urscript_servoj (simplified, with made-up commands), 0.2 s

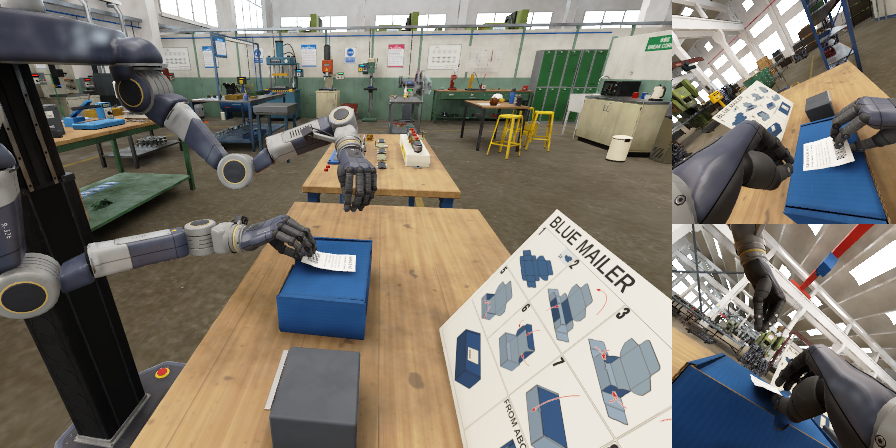R joints -57 4 15 85 -97 -42 95, 540 7 911, 83 -1 -56, 56 0 83, 11, tips 15 31 124, 21 56 125, 4 58 125, -13 57 122, -27 60 109. L joints -1 54 16 57 42 -97 -61, 616 93 986, 0 -35 -94, -42 85 -31, 0, tips 15 -42 124, 21 -52 126, 4 -49 125, -13 -51 121, -27 -53 109. Torso joints 600. Base. Camera 694 -619 1262, -14 90 -41, 99 15 0
right: servoj([-0.9895, 0.0691, 0.2701, 1.4818, -1.6992, -0.7274, 1.6637])
right: rq_move(226)
right: set_thumb([0.015, 0.031, 0.124])
right: set_index([0.021, 0.056, 0.125])
right: set_middle([0.004, 0.058, 0.125])
right: set_ring([-0.013, 0.057, 0.122])
right: set_little([-0.027, 0.060, 0.109])
left: servoj([-0.0241, 0.9378, 0.2858, 0.9971, 0.7378, -1.6901, -1.0720])
left: rq_move(255)
left: set_thumb([0.015, -0.042, 0.124])
left: set_index([0.021, -0.052, 0.126])
left: set_middle([0.004, -0.049, 0.125])
left: set_ring([-0.013, -0.051, 0.121])
left: set_little([-0.027, -0.053, 0.109])
set_torso([0.600])
set_base([0.000, 0.000, 0.0000])

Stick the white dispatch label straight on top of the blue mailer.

right: rq_move(237)
right: set_thumb([0.015, 0.032, 0.124])
right: set_index([0.021, 0.051, 0.125])
right: set_middle([0.004, 0.054, 0.125])
right: set_ring([-0.013, 0.052, 0.122])
right: set_little([-0.027, 0.055, 0.109])
left: set_thumb([0.015, -0.044, 0.123])
left: set_index([0.020, -0.049, 0.125])
left: set_ring([-0.013, -0.051, 0.122])
set_base([0.000, 0.000, 0.0002])
